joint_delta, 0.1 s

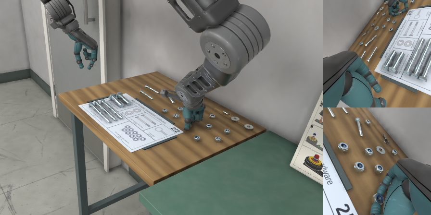R joints 31 46 -90 94 -2 -29 63, 380 -147 -4, 0 -1 -100, 84 55 -1, 7, tips 18 30 106, 18 61 107, 6 43 73, -10 40 64. L joints -11 83 -63 137 -17 -37 69, 182 246 129, -8 5 -100, -84 54 10, 4, tips 15 -33 124, 16 -61 126, 6 -44 74, -10 -40 66. Torso joints 531. Base. Camera -296 -847 568, 55 70 -46, 80 -59 5

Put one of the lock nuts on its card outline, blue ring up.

R501503500507503496498493t500506498i501493497m500500497r500500497 Lt500500500i500501500m500500500r500499499 B500500500
